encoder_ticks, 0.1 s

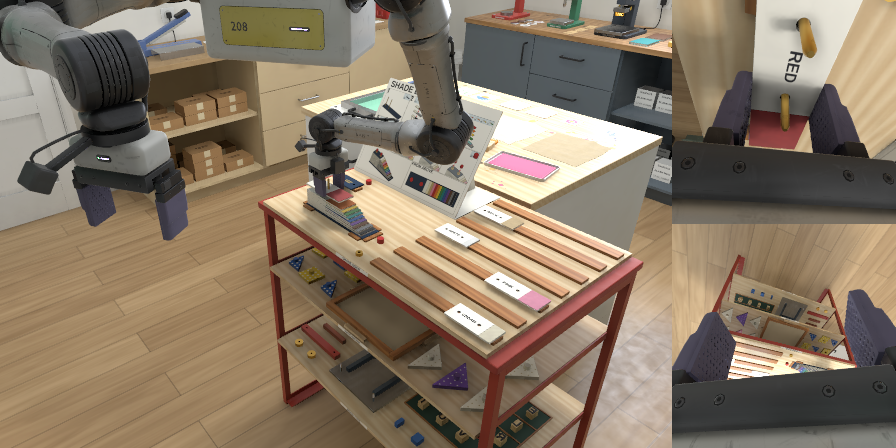R joints 86 2 -88 64 -95 90 -118, 594 57 438, 0 0 -100, 0 -100 0, 94. L joints -22 15 -102 97 -25 -88 -18, -197 -7 88, 0 0 -100, -85 53 0, 49. Torso joints 626. Base. Camera 1046 479 757, -81 -31 -51, -34 94 -3
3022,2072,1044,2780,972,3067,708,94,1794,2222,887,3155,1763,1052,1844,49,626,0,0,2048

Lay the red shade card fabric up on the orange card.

3022,2072,1044,2780,971,3067,708,94,1798,2219,892,3130,1768,1074,1849,40,626,0,0,2048
